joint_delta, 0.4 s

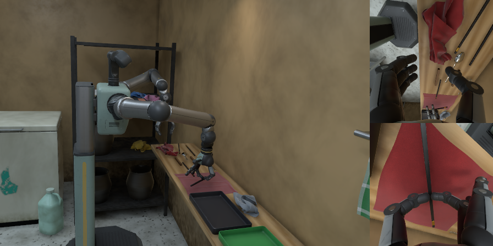R joints 116 69 -128 95 -76 11 -12, 477 -479 39, -2 5 -100, -58 81 6, 1, tips 0 -12 129, 23 91 139, 0 7 131, -23 83 143. L joints 114 30 -100 128 -70 16 11, 395 56 145, 1 -14 -99, 100 2 1, 59, tips 0 39 145, 23 -38 146, 0 -38 147, -23 -37 147. Torso joints 711. Base. Camera -91 -1903 691, 29 93 -23, 96 -29 6

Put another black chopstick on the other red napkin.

R523492473526503502378499t500503498i500501500m500495497r500500500 L500500500500500500500501t500500500i500500500m500500500r500500500
